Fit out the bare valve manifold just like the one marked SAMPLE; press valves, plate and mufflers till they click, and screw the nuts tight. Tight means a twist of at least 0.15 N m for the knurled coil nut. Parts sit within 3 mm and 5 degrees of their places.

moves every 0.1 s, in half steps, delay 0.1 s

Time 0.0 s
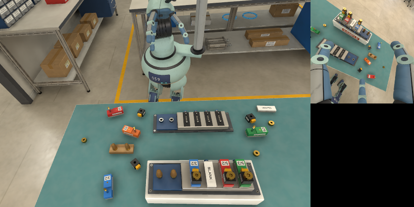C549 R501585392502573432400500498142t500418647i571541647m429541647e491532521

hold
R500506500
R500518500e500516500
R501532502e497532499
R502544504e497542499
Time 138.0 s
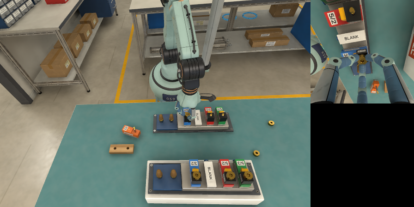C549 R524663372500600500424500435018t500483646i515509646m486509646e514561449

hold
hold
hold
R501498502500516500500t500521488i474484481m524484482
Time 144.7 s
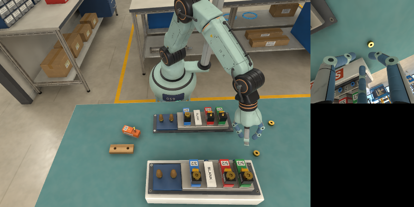C549 R581668341515594470561467428037t500473646i523513647m477513647e531572427

R541528474524452524500
R541532474524452521500
R536536479522458516500
R530538484515464512500
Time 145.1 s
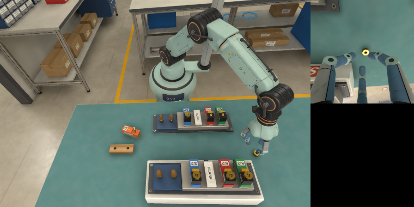C549 R590674336505600491587491452037t500473646i523513647m477513647e543587412

R517534489508476507500
R506526495503488501500
R500514500500494500500
hold
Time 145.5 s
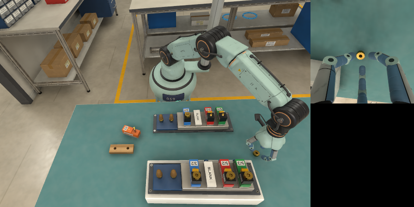C549 R594682334500600500595500469037t500473646i523513647m477513647e549598405

R500500500
hold
hold
R498502501
R494506501
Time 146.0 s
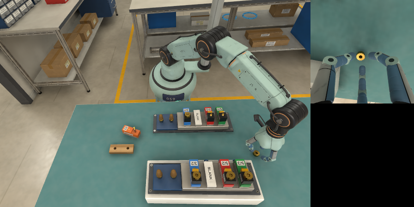C549 R594682334500600500596500470037t500473646i523513647m477513647e549598405

R494510501
R497510499
R500510500
R500512500
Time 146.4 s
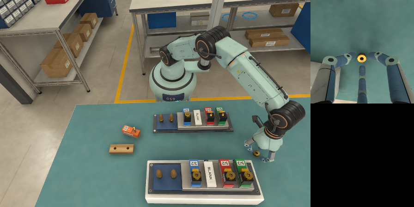C549 R593684334500600500595500470037t500473646i523513647m477513647e549598405

R498512501
R500512500
R500510500
R500512500
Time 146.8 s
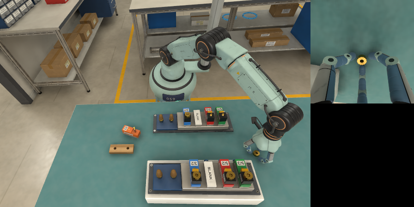C549 R593686334500600500595500470036t500473646i523513647m477513647e549598404

R500500500i500501500
hold
hold
hold
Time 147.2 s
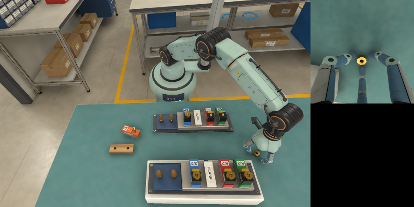C549 R593686334500600500595500470037t500473646i523513647m477513647e549598404

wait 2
Rt500504500i496497500m505497500
hold
Rt500504500i496497500
R500500500t500504500i496498500m505497499
Rt500504500i496498500m505497500
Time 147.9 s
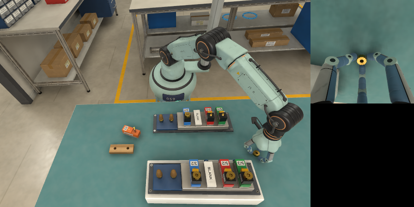C549 R593686334500600500595500470028t500477646i519511647m481511647e549598404

Rt500504500i495498500
Rt500499500i495498500m501500500
Rt500502500i498499499m503498499
Rt500505497i494496496m507496496
